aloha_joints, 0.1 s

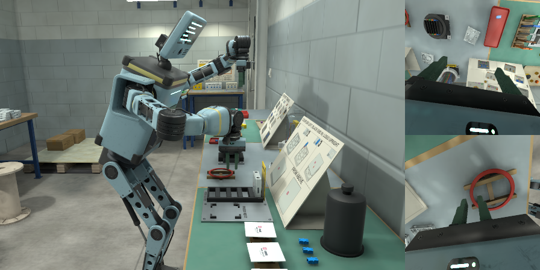R joints 100 50 -85 109 -101 88 -34, 472 -239 48, 0 -1 -100, -100 -6 0, 24. L joints 137 37 -79 96 -69 111 -115, 468 185 360, 0 0 -100, 0 100 0, 110. Torso joints 421. Base. Camera 629 -1511 506, -21 95 -24, 98 21 -1
[2.390, 0.641, -1.375, 1.668, -1.204, 1.945, -2.014, 1.00, 1.748, 0.866, -1.476, 1.906, -1.770, 1.532, -0.598, 0.21, 0.421, 0.000, 0.000, 0.000]

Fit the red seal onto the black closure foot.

[2.390, 0.642, -1.375, 1.668, -1.204, 1.945, -2.014, 1.00, 1.719, 0.859, -1.488, 1.888, -1.799, 1.504, -0.604, 0.21, 0.421, 0.000, 0.000, 0.000]
